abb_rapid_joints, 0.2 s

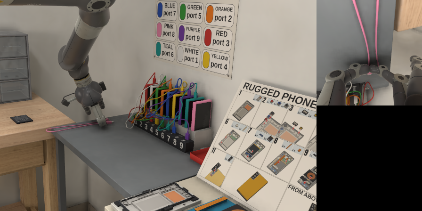R joints 28 85 54 94 82 -63 -136, 699 82 9, 38 -12 -92, 57 81 13, 0, tips 0 -10 159, 30 114 166, 0 8 162, -30 113 166. Torso joints 915. Base. Camera -263 -810 473, 80 53 -29, 56 -83 4
MoveAbsJ [28.0,84.7,54.2,94.4,81.5,-63.2,-135.8], vmax, fine, tool0;
g_MoveTo 0.0;
Set_thumb [0.0,-10.2,158.9];
Set_index [30.3,113.7,165.7];
Set_middle [0.0,7.9,161.6];
Set_ring [-30.3,113.4,166.0];
Set_torso [914.6];
Set_base [0.0,0.0,0.0];

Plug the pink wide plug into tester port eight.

MoveAbsJ [28.9,84.4,54.1,96.1,81.9,-65.5,-130.4], vmax, fine, tool0;
Set_thumb [0.0,-6.4,156.3];
Set_index [30.3,106.2,170.1];
Set_middle [0.0,0.5,157.7];
Set_ring [-30.3,106.6,170.0];
